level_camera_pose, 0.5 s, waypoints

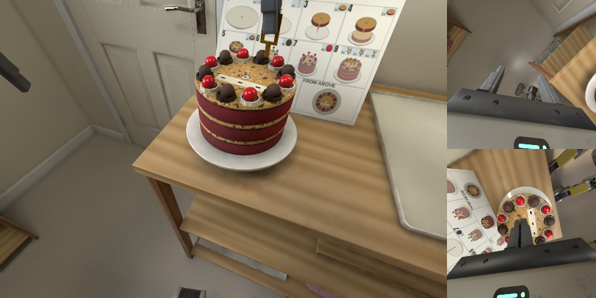R 71 93 335, 16 98 -8, -47 0 -88, 2. L -380 173 299, -4 97 26, 99 0 15, 68. Base. Camera 356, 0 74 67, 100 0 0
R518523334516598492453500412002 L405543325496597526599500515068 B500500500

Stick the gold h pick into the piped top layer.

R500532336515599492451500413000
